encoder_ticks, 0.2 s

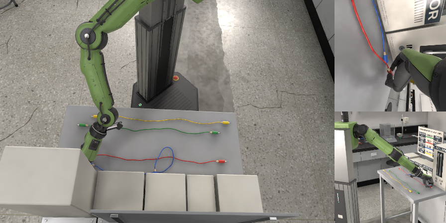R joints -29 59 70 -49 54, 200 -730 20, -46 -50 -73, 74 -67 -1, 2, tips 18 34 106, 18 57 108, 6 44 65, -10 41 58. Torso joints 807. Base. Camera 601 -743 1008, -28 37 -88, 69 72 9
1720,2723,2842,1488,2661,2,18,34,106,18,57,108,6,44,65,-10,41,58,807,0,0,2048

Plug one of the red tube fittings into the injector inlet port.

1705,2747,2911,1431,2591,0,18,44,100,20,45,101,6,44,63,-10,41,56,807,0,0,2048
